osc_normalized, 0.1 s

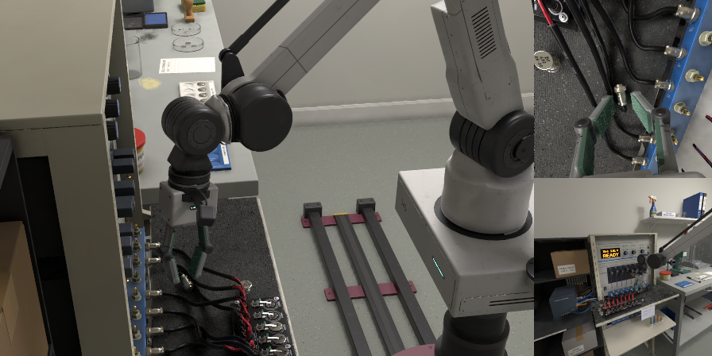R 637 230 24, 11 13 -99, 92 37 15, 24. Camera 639 1202 769, -12 -85 -51, -99 14 0

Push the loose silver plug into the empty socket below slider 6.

[0.000, 0.000, 0.000, 0.000, 0.000, 0.000, 0.62]
